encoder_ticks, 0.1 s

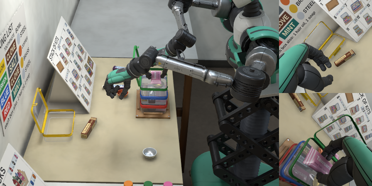R joints 114 -6 -95 90 68 -102 89, 449 121 164, 0 -28 -96, 100 -4 1, 36, tips 15 22 124, 24 73 125, 6 72 125, -10 42 56, -22 42 51. L joints 120 72 -102 94 94 -54 4, 598 339 206, 9 -4 -100, -94 32 -10, 15, tips 15 -32 124, 24 -62 125, 7 -62 125, -10 -40 66, -22 -39 59. Torso joints 202. Base. Camera 524 1693 1075, 0 -84 -54, -100 0 1
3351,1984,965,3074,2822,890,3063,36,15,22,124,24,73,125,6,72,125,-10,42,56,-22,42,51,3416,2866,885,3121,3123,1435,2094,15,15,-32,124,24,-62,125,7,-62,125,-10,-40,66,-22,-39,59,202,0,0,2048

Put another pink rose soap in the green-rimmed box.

3351,1987,965,3079,2820,893,3063,21,16,43,119,23,61,124,5,62,122,-10,42,57,-21,41,51,3415,2866,885,3121,3123,1435,2093,15,15,-32,124,24,-62,125,7,-62,125,-10,-40,66,-22,-39,59,202,0,0,2048
